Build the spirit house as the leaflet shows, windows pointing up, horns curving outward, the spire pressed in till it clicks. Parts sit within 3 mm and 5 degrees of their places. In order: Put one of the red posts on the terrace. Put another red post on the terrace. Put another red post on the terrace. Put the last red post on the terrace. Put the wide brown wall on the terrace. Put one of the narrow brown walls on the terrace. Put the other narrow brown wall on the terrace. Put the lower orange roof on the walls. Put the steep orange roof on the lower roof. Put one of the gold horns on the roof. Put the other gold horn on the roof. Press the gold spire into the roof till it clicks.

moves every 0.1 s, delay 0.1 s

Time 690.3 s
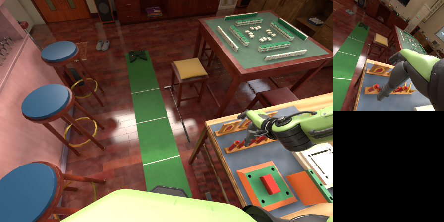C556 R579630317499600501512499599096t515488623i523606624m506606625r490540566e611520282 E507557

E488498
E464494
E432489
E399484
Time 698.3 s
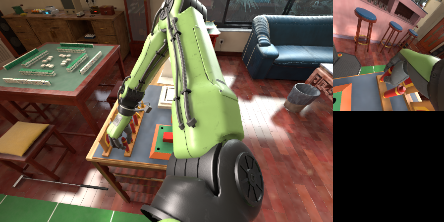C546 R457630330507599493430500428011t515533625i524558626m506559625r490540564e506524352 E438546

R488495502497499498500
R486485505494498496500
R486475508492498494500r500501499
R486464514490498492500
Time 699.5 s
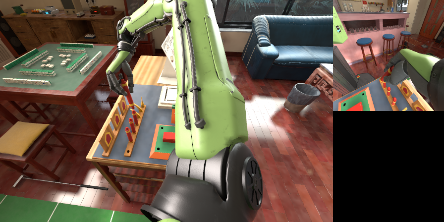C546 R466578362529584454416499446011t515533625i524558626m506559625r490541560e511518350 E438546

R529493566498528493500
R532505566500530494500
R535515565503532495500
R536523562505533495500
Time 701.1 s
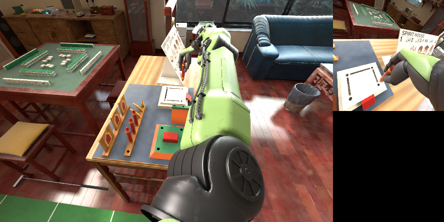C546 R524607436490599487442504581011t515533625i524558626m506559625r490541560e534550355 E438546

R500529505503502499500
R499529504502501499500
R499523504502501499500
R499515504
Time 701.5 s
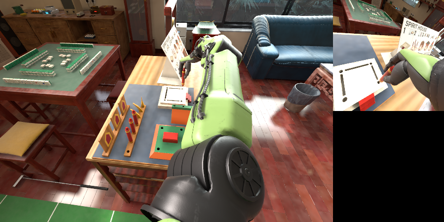C546 R524617436490599491444502583011t515533625i524558626m506559625r490541560e537551354 E438546

R499508504501500500500
hold
hold
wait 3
R499505503501498500500
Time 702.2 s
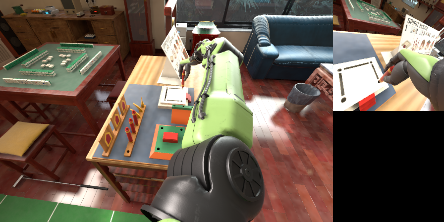C546 R524619436490599492444501583011t515533625i524558626m506559625r490541560e538552354 E438546

R499508502501497501500
R499509503501499501500
R499509505
R499509505500502500500
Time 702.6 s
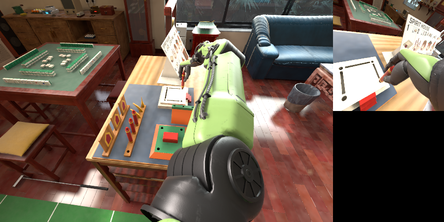C546 R524621436490599493442500581011t515533625i524558626m506559625r490541560e539552354 E438546

R499509505500503500500
R499508504500503500500
R500508504500502500500
R500507505
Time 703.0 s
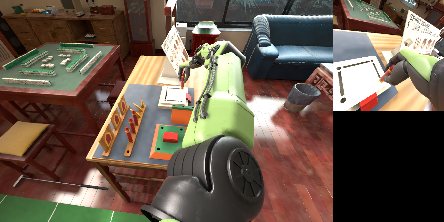C546 R524623436489599493445499583011t515533625i524558626m506559625r490541560e540553353 E438546

Rt502507498i499495498m500498500
hold
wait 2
Rt501503499i499497499m500499499
Rt499500500i500499500m500500499
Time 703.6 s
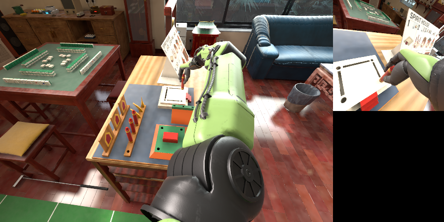C546 R524624436489599494446499584011t515533624i524558626m506559626r490541560e540553353 E438546

Rt500499500i500502500m500502500
Rt500497500i500503500m500503500
Rt500496500i500504500m500504501
Rt500493500i500509500m500508500r500500501
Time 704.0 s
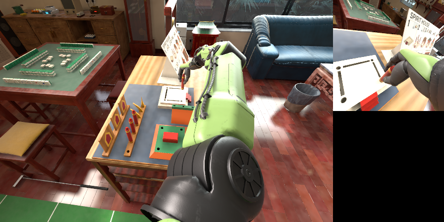C546 R524624436489599494446499584016t515530625i524561626m506562625r490541560e540553353 E438546

Rt500496500m500506500r500499503
Ri499505500r500499504
Rr500500504
Rr500500503
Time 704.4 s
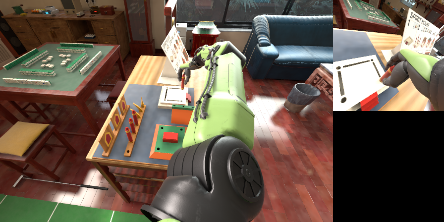C546 R524624436489599494446499584028t515526625i524568626m506568626r490540564e540553353 E438546

R499497506499500500500
R499487506497499501500
R499477505496498501500
R500468505496497501500
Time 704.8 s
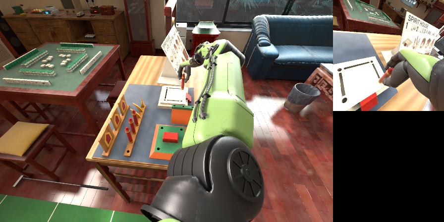C546 R524618436488599490444502583028t515526625i523569626m506568626r490540566e538552354 E438546

R498469503496497501500
R495479500496496501500
R486490495496492502500
R474498487495487503500
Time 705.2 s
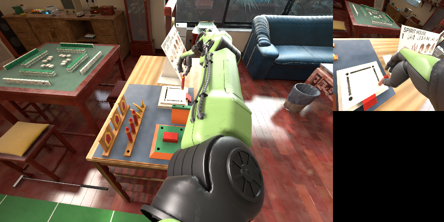C546 R522608434487598485440505580028t515526625i523569626m506568626r490540566e536550355 E438546

R463503479493481503500
R453506471492475504500
R447506466493472505500
R446505463494472505500
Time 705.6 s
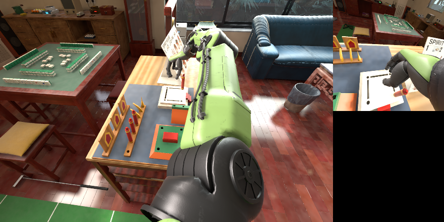C546 R503609419490595470415508552028t515526625i523569626m506568626r490540566e532546355 E438546

R447504461494472505500
R448504459495472505500
R449503457497471506500
R451502455497472506500
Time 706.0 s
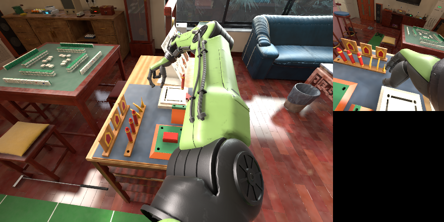C546 R482609398498592461401503512028t515526625i523569626m506568626r490540566e527539355 E438546

R453503452498473506500
R456504450499473506500
R459505447499473505500
R461506444500474505500
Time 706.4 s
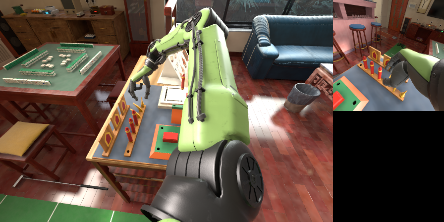C546 R467608373507592461404496472028t515526625i523569626m506568626r490540566e520532354 E438546

R466508443500476505500
R472511445501479504500
R478514455502483503500
R483516468502489502500
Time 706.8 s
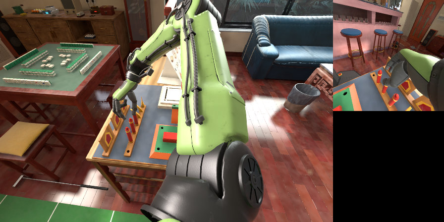C546 R460610350514593465417492445028t515526625i523569626m506568626r490540566e515526353 E438546

R486523482503495501500
R488531494505500501500
R490535500507502501500
R490536502507503501500
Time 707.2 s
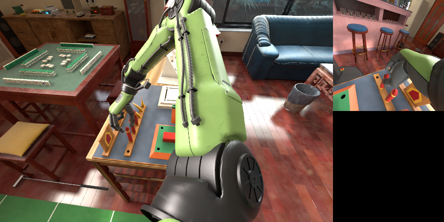C546 R458620343514596474420495440028t515526625i523569626m506568626r490540566e511526353 E438546

R490532501507503501500
R490526501506502501500
R490519502504501500500
R490512502502501500500
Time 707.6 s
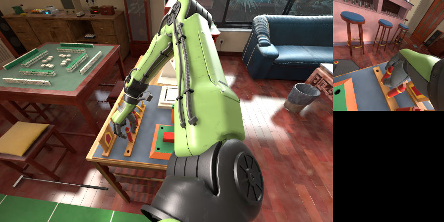C546 R459629343512598482418500442028t515526625i523569626m506568626r490540566e510528354 E438546

hold
hold
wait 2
Rt500506500i500493500m500494500
hold
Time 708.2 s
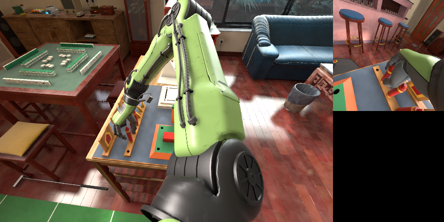C546 R458629343512598483418500443026t515527625i523567626m506567626r490540566e510528354 E438546

Rt500506500i500492500m500494500
Rt500505500i500492500m500494500
Rt500505500i500493500m500494500
Rt500500499i500495499m500494500
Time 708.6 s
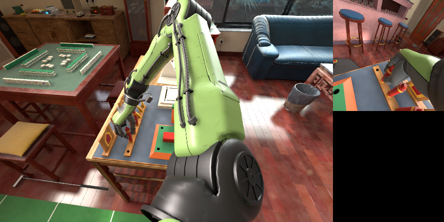C546 R458629343512598483418500443012t515532625i524558627m506560626r490540566e510528354 E438546

Rt501505498m500498498
Rt501508498i499496498r500500497
hold
Rt501507499i499497499r500500497
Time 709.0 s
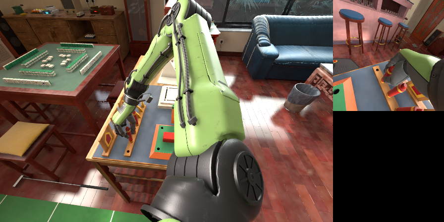C546 R458629343512598483418500443011t515532625i524557626m506559625r490540564e510528354 E438546

R490503503499500499500r500500497
R489495505496499498500
R488485508494498498500
R488475511492498497500r500501499
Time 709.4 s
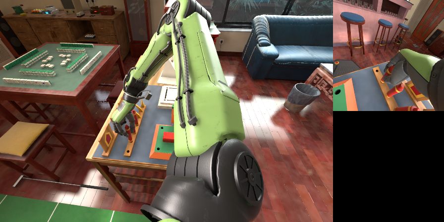C546 R458626343514597479419499442011t515532625i524558626m506560625r490540561e510527353 E438546

R490463516489499495500
R495452523487500494500
R501448531487503493500
R507449538487506491500
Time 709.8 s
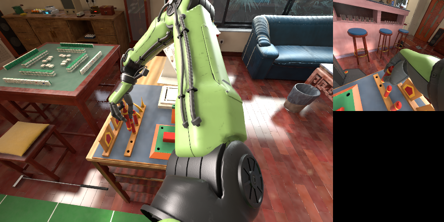C546 R461603352521590462418495443011t515532625i524558626m506560625r490541560e511522352 E438546

R513453544488510490500
R518459550490515489500
R522469555492521489500
R526481558494527488500
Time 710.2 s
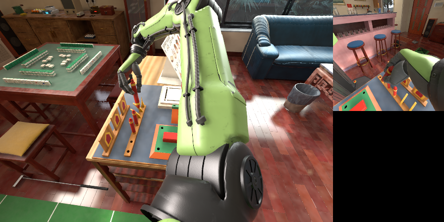C546 R470585366524581447409500458011t515532625i524558626m506560625r490541560e515523352 E438546

R526494558497530488500
R523506556499532489500
R520514555502532489500
R518519555504532490500
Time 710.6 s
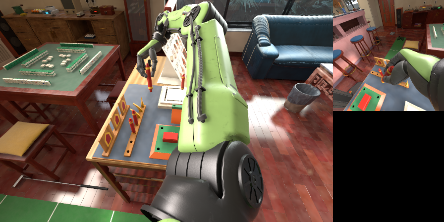C546 R482582386509576436401514502011t515532625i524558626m506560625r490541560e520531354 E438546

R517523556506532491500
R517525557508532491500
R518526559510532492500
R519525560512532492500
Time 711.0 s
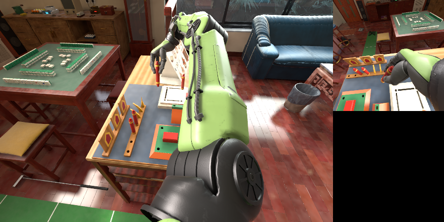C546 R491592410488583446419524554011t515533625i524558626m506560625r490541560e524539356 E438546

R520524560514531493500
R519523560516529494500
R517521554516525494500
R513519545514520495500
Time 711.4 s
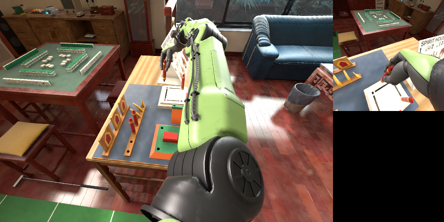C546 R498600430478592468447516583011t515533625i524558626m506560625r490541560e524543356 E438546

R508520533511514497500
R504524520507508498500
R501529510505503498500
R498531506504502499500
